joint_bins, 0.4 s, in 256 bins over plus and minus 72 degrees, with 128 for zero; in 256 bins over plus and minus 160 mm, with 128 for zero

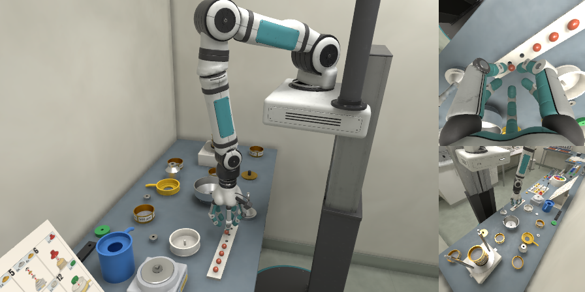R joints -47 67 124 -1 -12 40, 263 221 69, 0 0 -100, 99 15 0, 39, tips 0 -28 147, 26 -8 147, 16 22 146, -16 22 146, -27 -9 147. Torso joints 918. Base. Camera -40 1046 749, 34 -85 -41, -92 -38 1

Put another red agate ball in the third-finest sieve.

128 129 127 128 128 128 63 128 128 128 128 128 128 128 128 128 128 128 128 128 128 128 128 128 128 128
